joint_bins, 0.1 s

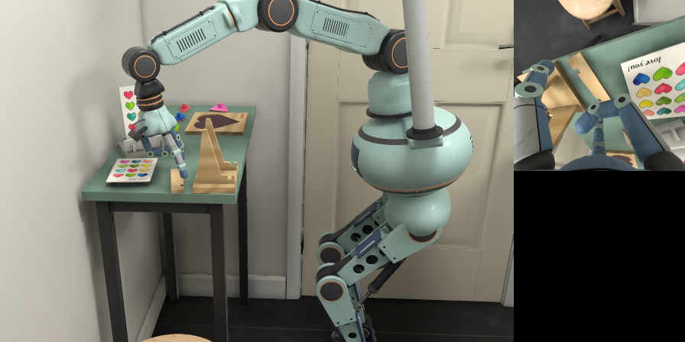R joints -33 56 48 -2 76 78, 507 356 48, -16 -3 -99, 70 -70 -9, 94, tips 0 -78 147, -18 -10 95, -58 31 150. Torso joints 220. Camera 124 1626 586, 12 -91 -39, -99 -12 -1

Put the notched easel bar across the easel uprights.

128 129 127 128 128 128 168 128 128 128 128 128 128 128 128 128 128
